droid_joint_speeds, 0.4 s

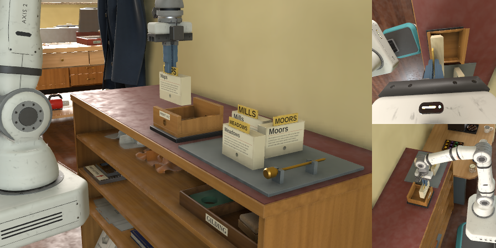R joints 2 2 112 0 66 -83, 467 -15 187, 1 0 -100, 99 -16 1, 3. Torso joints 418. Base. Camera -255 -933 354, 62 74 -27, 76 -65 0

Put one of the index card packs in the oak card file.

[0.00, 0.04, 0.09, 0.00, -0.13, 0.00, 1.00, 0.000, 0.000, 0.000, 0.000]
